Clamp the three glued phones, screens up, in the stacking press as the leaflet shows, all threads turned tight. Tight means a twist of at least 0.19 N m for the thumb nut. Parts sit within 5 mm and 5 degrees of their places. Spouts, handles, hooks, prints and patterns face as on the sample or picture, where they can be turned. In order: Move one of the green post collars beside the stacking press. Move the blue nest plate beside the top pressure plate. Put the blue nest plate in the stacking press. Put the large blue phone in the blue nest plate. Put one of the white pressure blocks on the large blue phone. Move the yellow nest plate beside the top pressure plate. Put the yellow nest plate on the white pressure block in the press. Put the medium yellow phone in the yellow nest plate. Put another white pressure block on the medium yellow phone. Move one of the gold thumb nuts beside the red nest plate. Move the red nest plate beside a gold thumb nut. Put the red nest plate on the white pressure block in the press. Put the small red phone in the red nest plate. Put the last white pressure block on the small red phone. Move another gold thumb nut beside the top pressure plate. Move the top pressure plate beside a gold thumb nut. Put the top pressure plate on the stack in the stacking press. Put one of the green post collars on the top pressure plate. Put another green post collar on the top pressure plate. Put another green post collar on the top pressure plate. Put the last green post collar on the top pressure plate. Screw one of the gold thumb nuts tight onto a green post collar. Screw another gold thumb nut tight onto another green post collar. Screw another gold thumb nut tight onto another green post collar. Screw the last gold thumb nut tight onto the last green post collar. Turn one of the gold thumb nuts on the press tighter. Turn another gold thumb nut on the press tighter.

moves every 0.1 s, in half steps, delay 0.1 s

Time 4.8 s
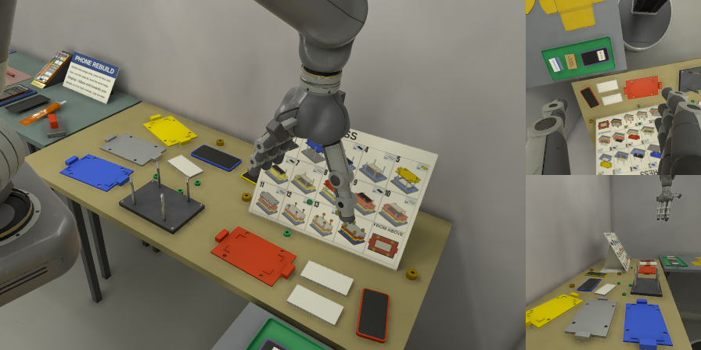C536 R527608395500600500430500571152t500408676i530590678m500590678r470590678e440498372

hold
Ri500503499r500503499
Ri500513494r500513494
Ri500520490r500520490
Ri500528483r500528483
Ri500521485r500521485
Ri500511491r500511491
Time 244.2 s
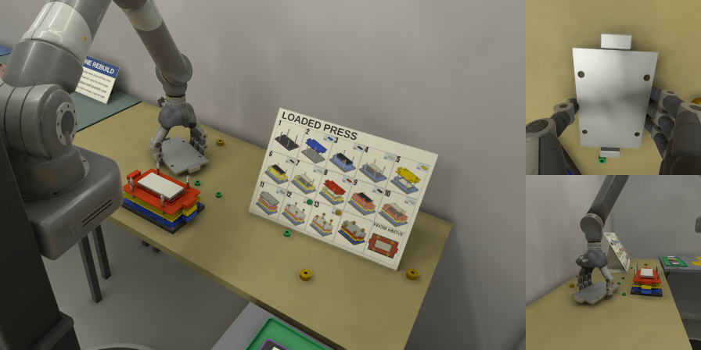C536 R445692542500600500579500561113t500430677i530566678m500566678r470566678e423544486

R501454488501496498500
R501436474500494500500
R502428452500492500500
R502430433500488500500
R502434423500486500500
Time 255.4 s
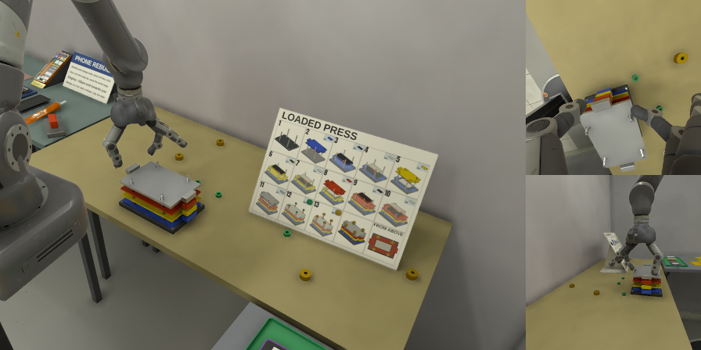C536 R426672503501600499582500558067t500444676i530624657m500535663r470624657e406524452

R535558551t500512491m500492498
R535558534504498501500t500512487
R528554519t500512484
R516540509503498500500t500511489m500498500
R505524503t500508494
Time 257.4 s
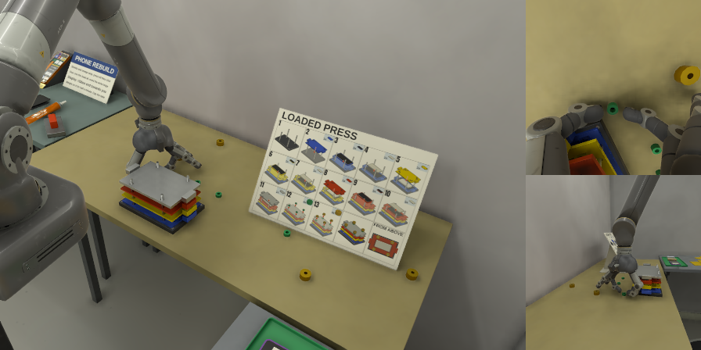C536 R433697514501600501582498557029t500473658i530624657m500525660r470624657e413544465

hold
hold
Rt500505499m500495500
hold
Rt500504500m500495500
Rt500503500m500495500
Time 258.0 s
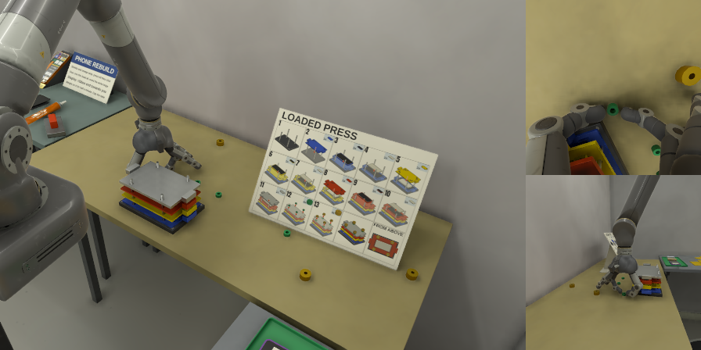C536 R433697514501600501582498557020t500477658i530624657m500520660r470624657e413544466

Rt500503500m500495500
Rt500503500m500495500
Rt500504500m500495500
Rt500504500m500499500
Rt500502498i500498501m500496497r500498501
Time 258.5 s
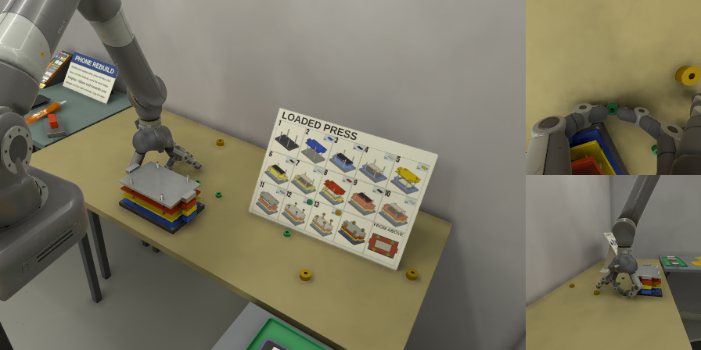C536 R433697514501600501582498557012t500480659i530624657m500515661r470624657e413544465

Ri500495504m500495497r500495504
Rt500503498i500494505m500494498r500494505
hold
Ri500495504m500495498r500495504
Rt500504498i500493505m500494497r500494505
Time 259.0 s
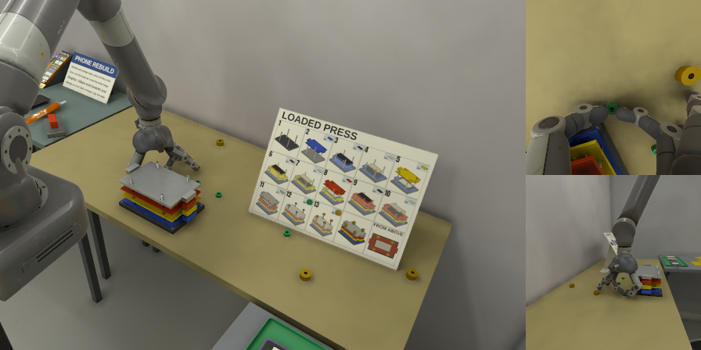C536 R433697514501600501582498557010t500480658i530618662m500514660r470618662e413544465

Rt500505498i500493505m500493497r500493505
Ri500493505m500492497r500493505
R500498500i500494504m500491496r500494504
R500496500t500506497i500494504r500494504
R500494500t500507497i500494503m500489495r500495503
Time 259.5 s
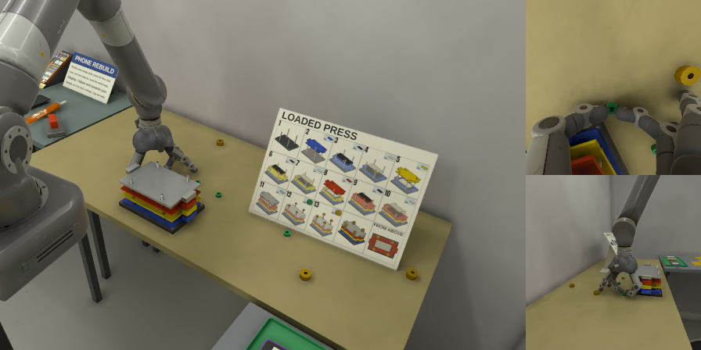C536 R433697514501600501582498557010t500480658i530608669m500513660r470609669e413543465

R501492498t500508496i500494503m500489494r500495503
R501488498i500495503m500488494r500496502
R500484500t500509496i500496502m500487493r500495502
R500482500t500510495i500496502m500486492r500495503
R500484500i500495502m500485492r500495503
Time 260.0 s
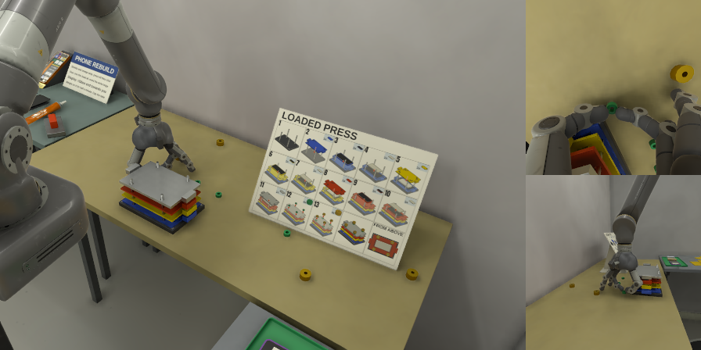C536 R433694514501600501582498557009t500481658i530601673m500514660r470602673e413541464

R500490500i500496502r500495502
hold
Ri500497502m500485491r500497501
hold
hold
R500490500
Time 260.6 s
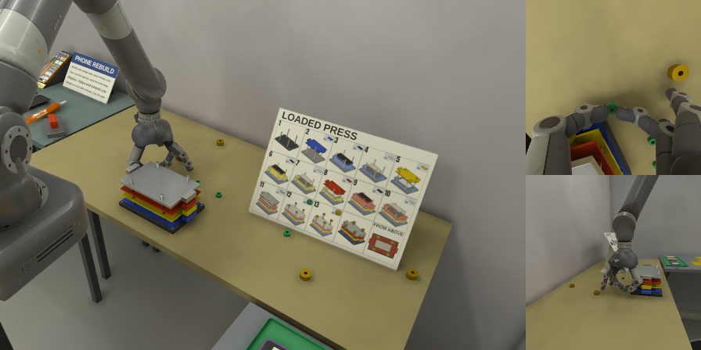C536 R433692514501600501582498557009t500481659i530595676m500513660r470595676e412540463

R500478500
R498462503
R498448503500502500500
R502434497499504502500
R506430485
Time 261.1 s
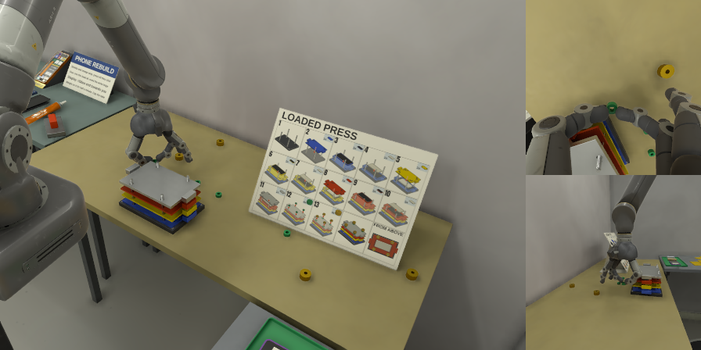C536 R433680514501600501583499556009t500481659i530595676m500513660r470595676e411532458

R515430464
R522434444
R527446441499498502500
R524460444
R520478458
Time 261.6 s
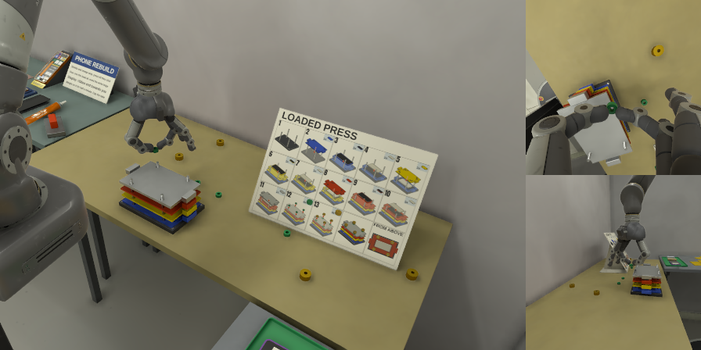C536 R439664501500600501583499556009t500481659i530595676m500513660r470595676e413517445

R513494470498498499500
R507506483
R502514494
R500512500
hold
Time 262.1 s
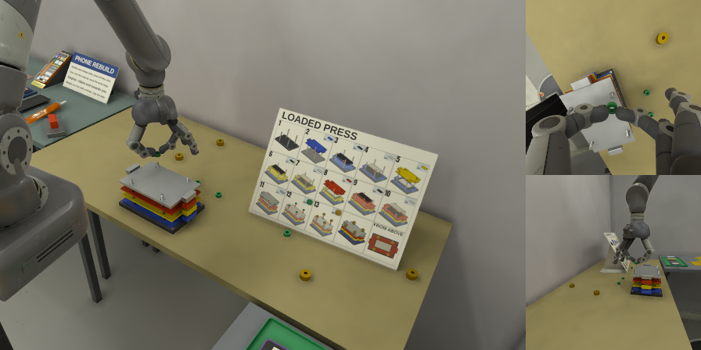C536 R440665496501600501582499557009t500481659i530595676m500513660r470595676e414516443

R500500500
hold
hold
hold
R499504502
R499512504
